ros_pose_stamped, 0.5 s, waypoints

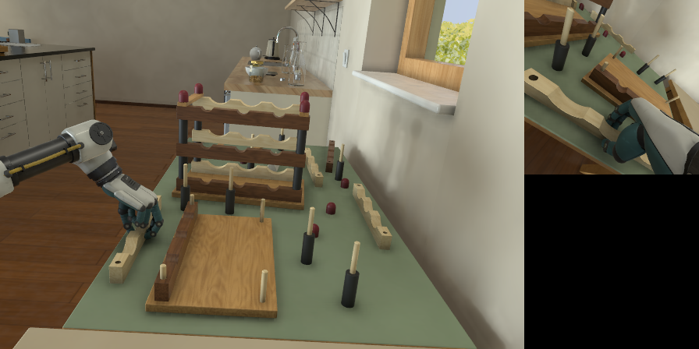R 489 -450 19, 0 0 -100, 71 -71 0, 19, tips 15 30 124, 24 64 125, 7 65 124, -10 38 59, -22 41 52. Base. Camera 60 -1215 455, 69 65 -32, 70 -71 7
pose: {position: {x: 0.4895, y: -0.4502, z: 0.0186}, orientation: {x: -0.924, y: -0.382, z: -0.002, w: 0.002}}
gripper: {position: 0.0192}
thumb: {thumb_x: 0.0149, thumb_y: 0.0301, thumb_z: 0.1240}
index: {index_x: 0.0239, index_y: 0.0639, index_z: 0.1252}
middle: {middle_x: 0.0066, middle_y: 0.0647, middle_z: 0.1244}
ring: {ring_x: -0.0098, ring_y: 0.0381, ring_z: 0.0587}
little: {little_x: -0.0215, little_y: 0.0409, little_z: 0.0524}
base: {forward: 0.0000, left: 0.0000, turn_left: 0.000}

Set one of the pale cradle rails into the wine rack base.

pose: {position: {x: 0.4884, y: -0.4889, z: 0.1388}, orientation: {x: -0.884, y: -0.468, z: 0.014, w: 0.009}}
gripper: {position: 0.0046}
thumb: {thumb_x: 0.0161, thumb_y: 0.0446, thumb_z: 0.1198}
index: {index_x: 0.0219, index_y: 0.0543, index_z: 0.1223}
middle: {middle_x: 0.0063, middle_y: 0.0589, middle_z: 0.1223}
ring: {ring_x: -0.0099, ring_y: 0.0380, ring_z: 0.0587}
little: {little_x: -0.0212, little_y: 0.0410, little_z: 0.0523}
